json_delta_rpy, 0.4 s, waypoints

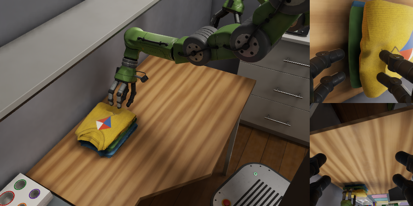R 512 -166 181, -4 53 -85, -100 -8 0, 95, tips 18 -56 147, 18 55 147, -18 55 147, -18 -55 147. L 549 406 73, -18 53 -83, -27 79 55, 46, tips 18 32 147, 18 -31 146, -18 -31 147, -18 31 147. Base. Camera -162 801 802, 57 -46 -68, -65 -75 -4

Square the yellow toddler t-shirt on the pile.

{"right": {"position": {"x": 0.1, "y": -0.1, "z": 0.0}, "rotation": {"roll": 0.0, "pitch": 0.0, "yaw": 0.1}, "thumb": {"thumb_x": 0.0, "thumb_y": -0.2, "thumb_z": 0.0}, "index": {"index_x": 0.0, "index_y": -0.5, "index_z": -0.1}, "middle": {"middle_x": 0.0, "middle_y": 0.1, "middle_z": -0.1}, "ring": {"ring_x": 0.0, "ring_y": -0.1, "ring_z": -0.1}}, "left": {"position": {"x": -0.8, "y": -4.3, "z": 12.1}, "rotation": {"roll": 0.9, "pitch": 0.6, "yaw": 0.0}, "grip": 0.43, "thumb": {"thumb_x": 0.0, "thumb_y": 3.4, "thumb_z": 0.0}, "index": {"index_x": 0.0, "index_y": -4.6, "index_z": 0.0}, "middle": {"middle_x": 0.0, "middle_y": -3.7, "middle_z": 0.0}, "ring": {"ring_x": 0.0, "ring_y": 3.6, "ring_z": 0.0}}}
